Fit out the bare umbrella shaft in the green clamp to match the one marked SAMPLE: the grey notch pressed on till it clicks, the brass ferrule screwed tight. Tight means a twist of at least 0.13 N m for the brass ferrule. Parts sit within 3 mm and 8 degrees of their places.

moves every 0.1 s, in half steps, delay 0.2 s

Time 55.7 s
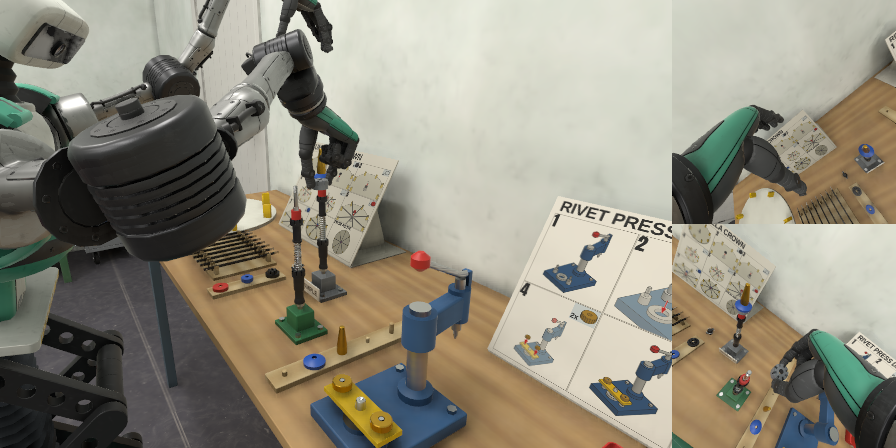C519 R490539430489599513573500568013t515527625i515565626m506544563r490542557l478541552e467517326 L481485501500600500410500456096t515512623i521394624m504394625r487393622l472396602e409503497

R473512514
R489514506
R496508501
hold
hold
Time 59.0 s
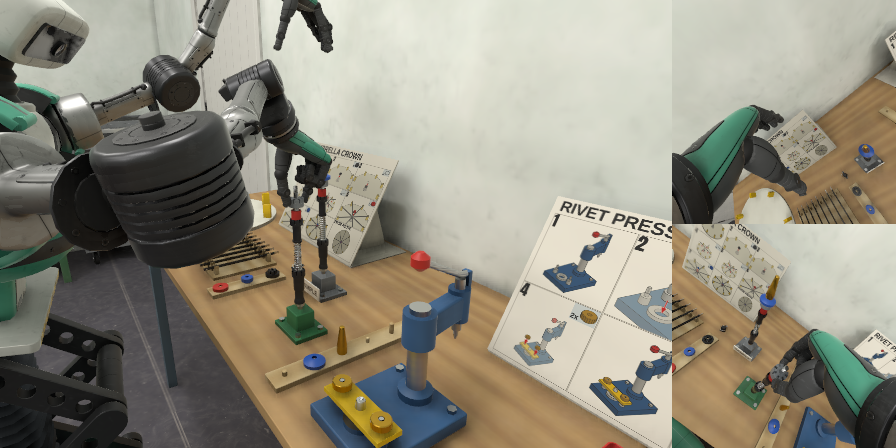C519 R481550435488598513573500568013t515527625i515565626m506544563r490542557l478541552e468520328 L481485501500600500410500456096t515512623i521394624m504394625r487393622l472396602e409503497

Rt500502500i501498500
Rt500499500i500501500
Rt501499500i500501500
Rt500498500i499502500
Rt500498500i499502500
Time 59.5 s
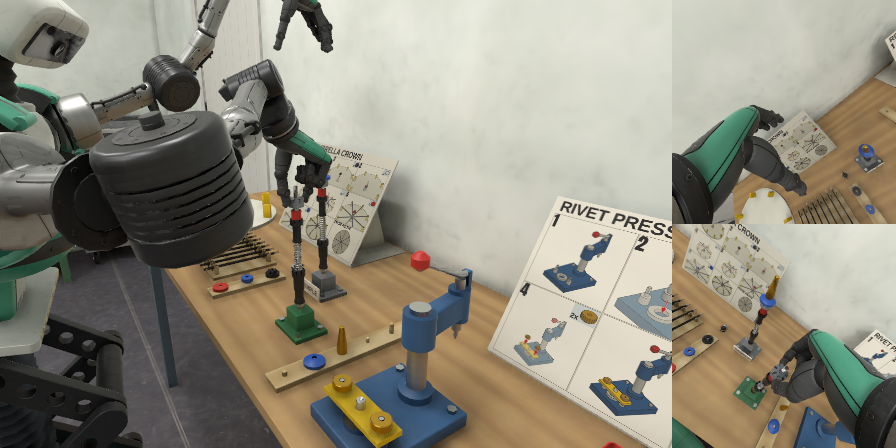C519 R481550435488598513573500568015t515525625i515566626m506544563r490542557l478541552e468520328 L481485501500600500410500456096t515512623i521394624m504394625r487393622l472396602e409503497

Rt500495500i500506500m500500502r500500501l500499501
Rt500497500m500499505r500500502l500499504
Rt500499500m500499504r500499506l500499503
Rm500500506l501498503
Rm500500506r500500504l501498503
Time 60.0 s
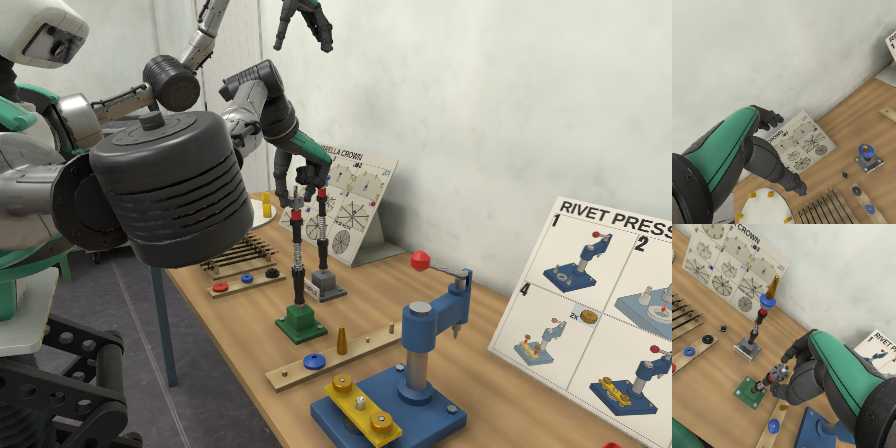C519 R481550435488598513573500568022t515521625i515572626m506543567r490542559l478540554e468520328 L481485501500600500410500456096t515512623i521394624m504394625r487393622l472396602e409503497

Ri500499500m500500505r500500502
Rr500500502
R500492498l500500501
R500484498m500500501r500500502e498488498
R501480496l500501501
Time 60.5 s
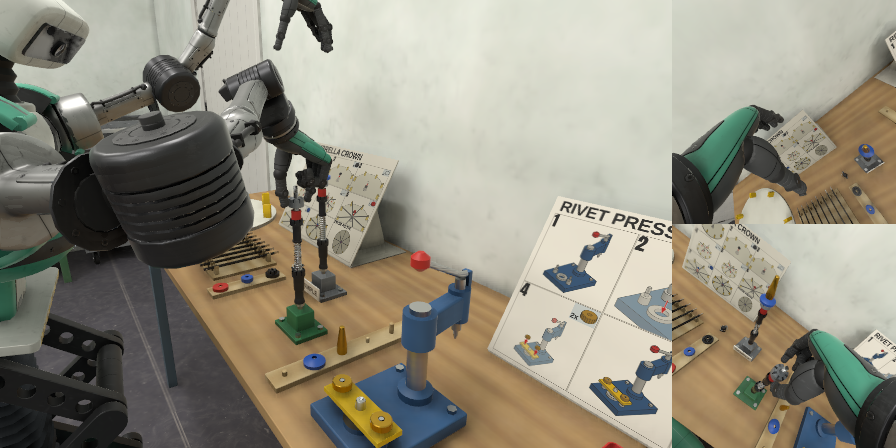C519 R481550435488598513573500568021t515522625i515572626m506543573r490541565l479538558e468520328 L481485501500600500410500456096t515512623i521394624m504394625r487393622l472396602e409503497

R500484498
R498490498l501501501
R498496500
hold
hold
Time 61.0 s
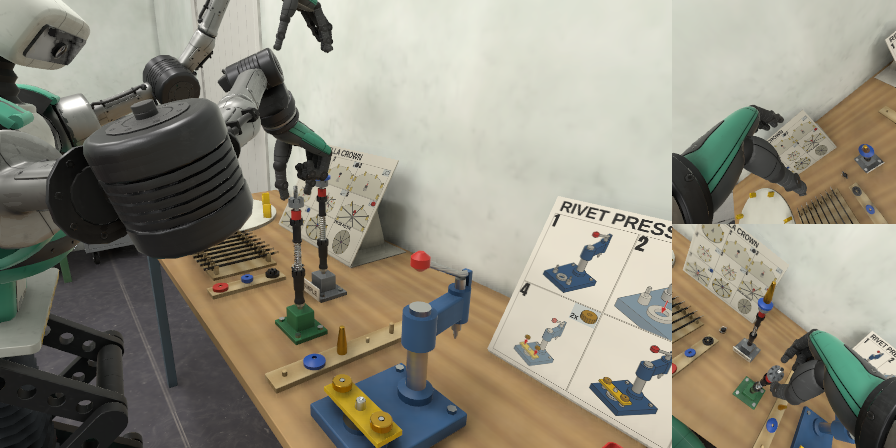C519 R481546434488598513573500568021t515522625i515572626m506543574r490541566l479539559e468518328 L481485501500600500410500456096t515512623i521394624m504394625r487393622l472396602e409503496

Rt500506500i500493500
hold
Rt500506500i500492500
Rt500505500i501492500
Rt500505500i501492500
Rt500505500i501492500
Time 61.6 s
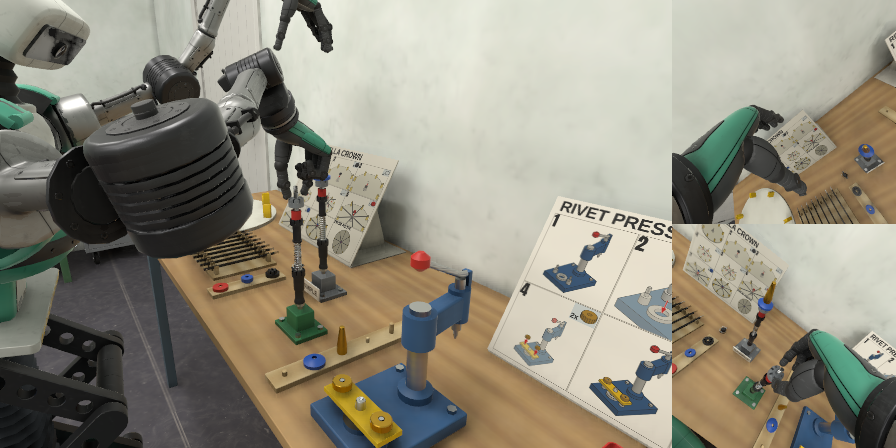C519 R481546434488598513573500568010t515528625i515564626m506543574r490541566l479539559e468517328 L481485501500600500410500456096t515512623i521394624m504394625r487393622l472396602e409503496

Rt500505499i501492499
Rt500505500i501493499
Rt499505500i500497499
hold
Rt500503499i501493498
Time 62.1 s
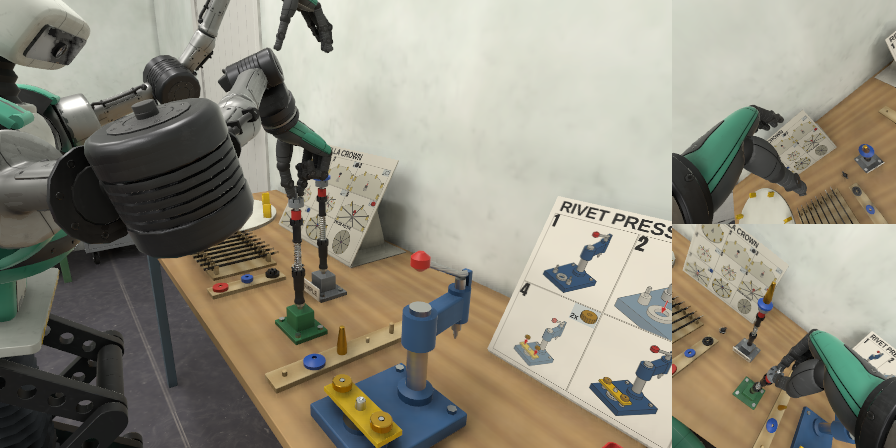C519 R481546434488598513573500568000t515535625i516556627m506543574r490541566l479539559e468517328 L481485502500600500410500456096t515512623i521394624m504394625r487393622l472396602e409503496

Rt501507497i502489496m500500498r500500498l500500499
Rt502511496i503485495m500500497r500500497l500500497
Rm500500497r500500497
Rm500500497r500500497l501500497
R496502497t501509497i501490496m500500497r500500497
R496506499t501507498i500491497m500500497r500500497l501501498
